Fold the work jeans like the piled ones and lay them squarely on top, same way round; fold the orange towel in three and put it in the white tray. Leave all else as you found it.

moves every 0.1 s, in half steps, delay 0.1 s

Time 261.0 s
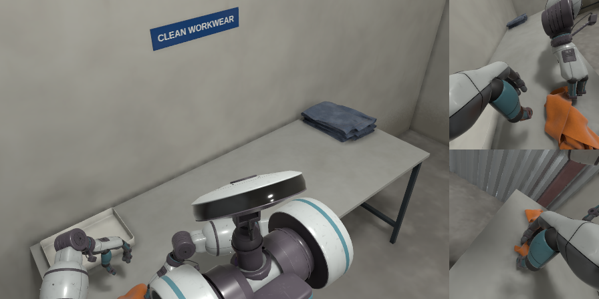C536 R429843470498600498415497447039t521528653i530587655m506588654e560789516 L387811487513599491443500418046t522475653i530409654m506408654e377785365

hold
R500502500
R500504500
R500506500
R499506498
R499506498
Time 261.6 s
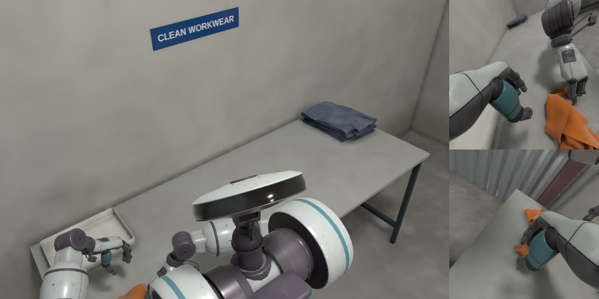C536 R429844470498600498415497447039t521528653i530587655m506588654e560790515 L387811487513599491443500418046t522475653i530409654m506408654e377785365

R500506500
R500506500
R500506500
hold
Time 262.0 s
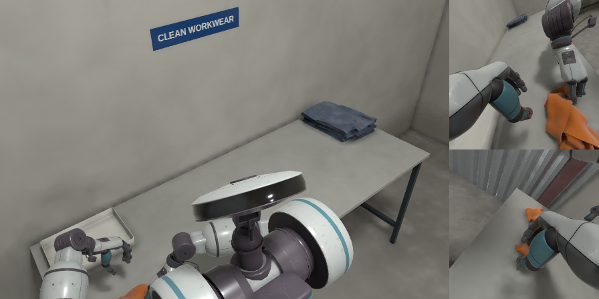C536 R429845470498600498415497447039t521528653i530587655m506588654e560790515 L387811487513599491443500418046t522475653i530409654m506408654e377785365

R500506500
hold
hold
Rt500503500i500496500m500497500
Rt500505500i500495500m500496500
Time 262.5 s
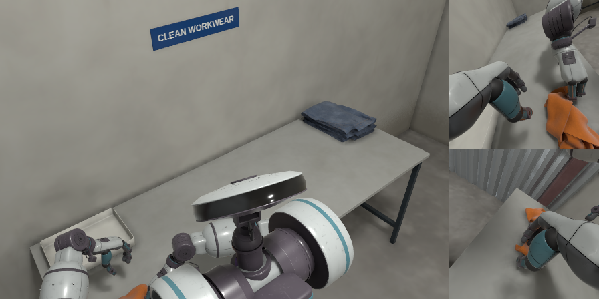C536 R428845470498600498415497447039t521528653i530587655m506588654e560790515 L387811487513599491443500418046t522475653i530409654m506408654e378785365

Ri500494500
Rt500505500i500494500m500496501
Rt500505500i500494500m500496501
Rt500505500i500494500m500496500
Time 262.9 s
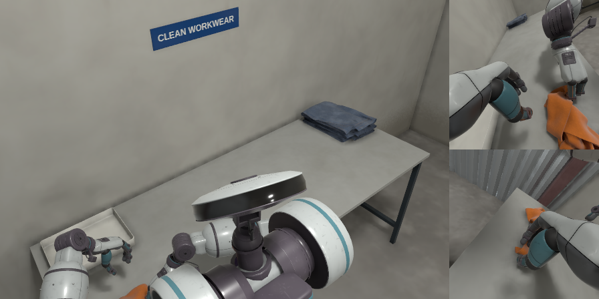C536 R429845470498600498415497447027t521533653i530579655m506582655e560790515 L387811487513599491443500418046t522475653i530409654m506408654e378785365

Rt500505500i500494500m500495500
Rt500505500i500494500m500495500
Rt500506500i500494500m500495500
R500504500t500506500i500494500m500495500
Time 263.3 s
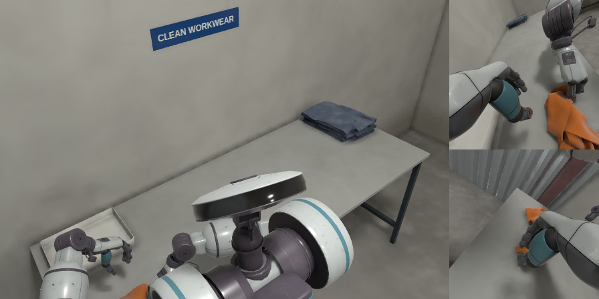C536 R429845470498600498415497447018t521536654i530572655m506577654e560790515 L387811487513599491443500418046t522475653i530409654m506408654e377785365

Rt500506499i500494499m500495500
Rt500507499i500493499m500495500
Rt500507500i500494500m500495500
Rt500505500i500495500m500495500
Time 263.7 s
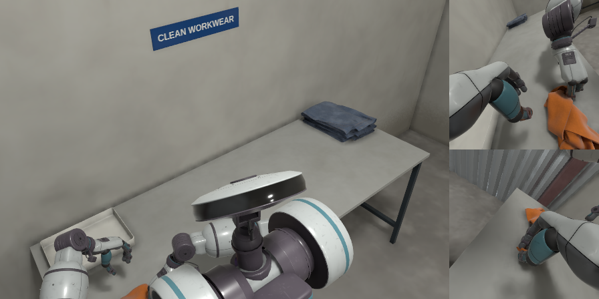C536 R428845470498600498415497447007t521541654i530566655m506572654e560790515 L387811487513599491443500418046t522475653i530409654m506408654e377785365

R501506502t500502499i500495499m500495500
Rt500505499i500496499m500499500
R501506502500500500500t501517495i500490496m500496498
Rt502528491i499484493m501493496
